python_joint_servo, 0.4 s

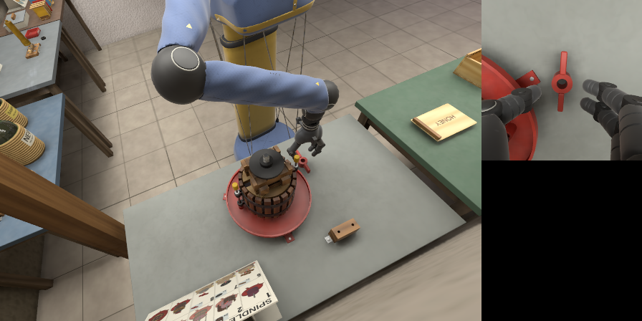R joints 76 34 -115 111 -63 -22 83, 574 -144 805, -1 0 -100, 16 99 0, 60, tips 0 -42 176, 15 40 178, -15 40 178. Torso joints 878. Base. Camera 993 -583 1631, -54 18 -82, 47 87 -11
arm.servo_j([1.333, 0.599, -2.006, 1.939, -1.102, -0.381, 1.453])
arm.gripper.move(0.060)
arm.move_thumb(0.000, -0.042, 0.176)
arm.move_index(0.015, 0.040, 0.178)
arm.move_middle(-0.015, 0.040, 0.178)
torso.move(0.878)
base.move(0.000, 0.000, 0.000)

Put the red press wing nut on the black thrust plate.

arm.servo_j([1.318, 0.595, -2.005, 1.921, -1.092, -0.382, 1.446])
arm.gripper.move(0.061)
arm.move_middle(-0.015, 0.041, 0.178)
